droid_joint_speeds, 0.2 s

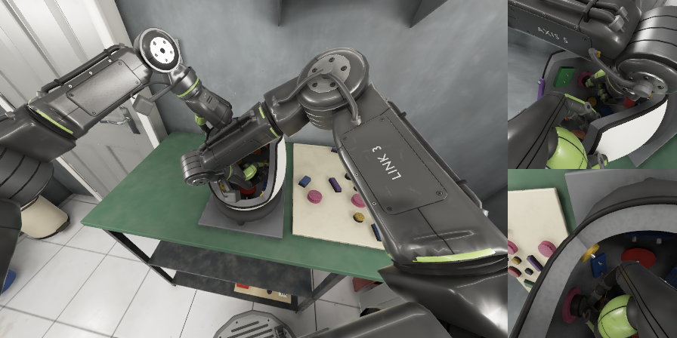R joints 116 -1 -128 95 88 -101 -28, 474 -155 158, 39 -92 4, 4 -3 -100, 0, tips 16 42 120, 16 60 125, 6 43 72, -9 40 64, -21 39 58. L joints 100 15 -74 72 106 -82 -67, 533 -21 250, 42 1 -91, 46 86 22, 26, tips 14 -21 124, 29 -62 125, 8 -62 125, -10 -43 56, -22 -41 51. Torso joints 440. Base. Camera 107 -20 510, 71 -18 -68, -24 -97 0

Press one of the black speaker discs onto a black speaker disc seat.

[0.00, 0.00, 0.00, -0.01, 0.00, 0.00, -0.01, 1.00, 0.004, 0.059, -0.019, 0.013, -0.052, -0.019, -0.001, -0.001, -0.008, -0.005, -0.001, -0.008, -0.002, 0.004, -0.008, 0.00, -0.01, 0.00, -0.01, 0.00, 0.00, -0.01, 0.88, 0.007, -0.005, -0.003, 0.002, -0.008, 0.001, -0.002, 0.009, -0.007, 0.000, 0.000, 0.000, 0.000, 0.000, 0.000, 0.000, 0.000, 0.000, 0.00]
